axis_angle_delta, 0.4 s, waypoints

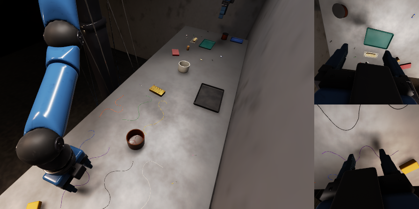R 382 -630 883, 0 0 -100, 14 -99 0, 65. L 517 655 1061, 0 0 -100, 0 -100 0, 94. Base. Camera 648 -639 1399, -29 60 -75, 88 47 4

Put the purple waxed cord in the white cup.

right position: 0.1 0.0 -2.2; rotation: -0.80 -0.59 -0.13 0.2
left position: 0.0 0.0 0.0
base: 0.0 0.0 0.0
